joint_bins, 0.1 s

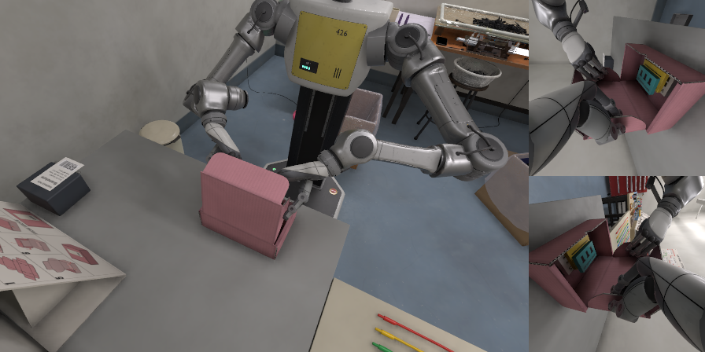R joints 34 30 -29 121 33 -68 -43, 677 -102 949, 77 -6 -64, 9 100 2, 0, tips 17 38 133, 25 51 134, 6 52 134, -12 57 130. L joints 50 52 -58 120 33 -45 -18, 682 93 950, 77 2 -64, -4 100 -1, 0, tips 17 -40 133, 25 -53 135, 6 -55 134, -11 -56 130. Torso joints 673. Base. Camera 1051 182 1484, -63 -24 -74, -42 90 6

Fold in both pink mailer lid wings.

118 127 125 131 113 141 122 0 127 128 128 128 128 128 128 128 128 128 127 128 116 124 130 129 105 132 127 0 128 128 128 128 128 128 128 128 128 128 128 128 128 128 128 128
